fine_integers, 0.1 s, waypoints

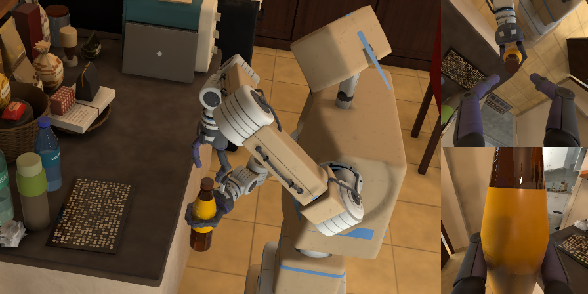R 345 106 153, 50 87 0, 87 -50 0, 0, tips 0 -8 143, 0 4 142. L 319 72 314, 0 0 -100, -80 61 0, 54, tips 0 36 146, 0 -35 147. Camera 225 1213 1292, 5 -78 -62, -99 -13 9
34491,10572,15251,-15775,-9134,-15858,0,0,-752,14279,0,411,14235,31908,7235,31353,13958,-28139,-12,5388,0,3579,14608,0,-3468,14678

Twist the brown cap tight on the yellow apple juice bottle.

34260,11336,15348,-15715,-9318,-15655,0,0,1097,13233,0,-1494,13333,31886,7180,31328,14713,-27738,-8,5359,0,3504,14594,0,-3508,14683
